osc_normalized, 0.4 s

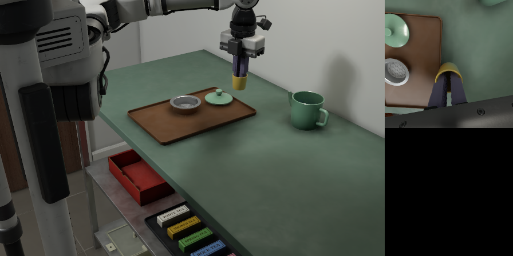R 761 55 159, 0 0 -100, 17 -99 0, 8. Base. Camera -69 -677 628, 58 65 -50, 75 -66 1

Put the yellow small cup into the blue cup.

[0.493, -0.343, -0.005, 0.006, 0.000, -0.231, 0.82, 0.000, 0.000, 0.000]
